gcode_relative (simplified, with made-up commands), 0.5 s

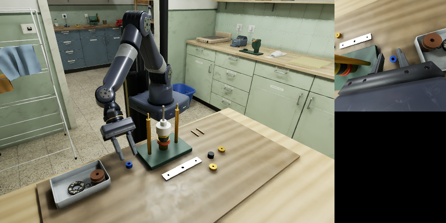R 381 -491 888, 69 -15 -71, -21 -98 0, 38. Base. Camera 849 -804 1360, -59 65 -48, 73 68 1

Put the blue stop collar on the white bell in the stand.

G91 G1 X-0.6 Y-0.9 Z-32.7
